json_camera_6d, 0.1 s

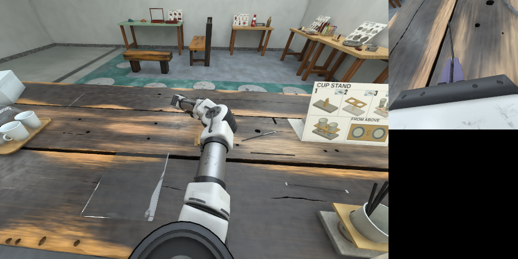R 90 -82 861, 79 27 55, 27 66 -70, 5. Base. Camera 562, 0 -73 -69
{"arm": {"position": [0.090, -0.082, 0.861], "rotation": [0.554, -0.702, -0.447, 0.269, 0.659, -0.702], "gripper": 0.005}, "base": [0.000, 0.000, 0.000]}

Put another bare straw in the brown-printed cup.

{"arm": {"position": [0.090, -0.099, 0.844], "rotation": [0.555, -0.702, -0.446, 0.268, 0.659, -0.703], "gripper": 0.000}, "base": [0.000, 0.000, 0.001]}
